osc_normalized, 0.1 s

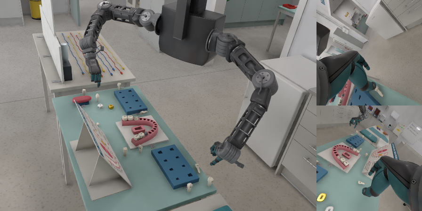R 414 -318 240, 0 1 -100, 48 88 1, 29, tips 15 17 124, 15 77 125, 6 44 74, -10 40 66. L 375 435 98, -2 -37 -93, 94 30 -14, 28, tips 15 -17 124, 15 -77 125, 7 -44 74, -10 -41 66. Base. Camera 1443 749 1082, -71 -44 -55, -58 81 9

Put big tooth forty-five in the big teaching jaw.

[0.000, 0.000, 0.000, 0.000, 0.000, 0.000, 0.41, 0.000, 0.000, 0.000, 0.000, 0.000, 0.000, 0.000, 0.000, 0.000, 0.000, 0.000, 0.000, 0.033, 0.020, -0.002, 0.038, -0.006, -0.200, 0.41, 0.000, 0.000, 0.000, 0.000, 0.000, 0.000, 0.000, 0.000, 0.000, 0.000, 0.000, 0.000, 0.000, 0.000, 0.000]
